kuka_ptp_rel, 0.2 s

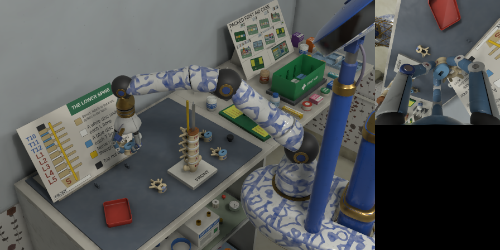R joints -20 44 11 57 -8 81 40, 582 246 1025, -2 -1 -100, 98 -19 -1, 32, tips 0 -13 145, 26 14 145, -27 14 146. Torso joints 521. Base. Camera -268 1214 2102, 43 -67 -61, -85 -53 -1

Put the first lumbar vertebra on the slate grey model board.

PTP_REL {A1 -0.02, A2 2.09, A3 -0.46, A4 4.99, A5 -0.22, A6 -7.05, A7 0.40}
GRIP(17.5)
SET_middle({middle_x 0.5, middle_y 1.2, middle_z -0.5})
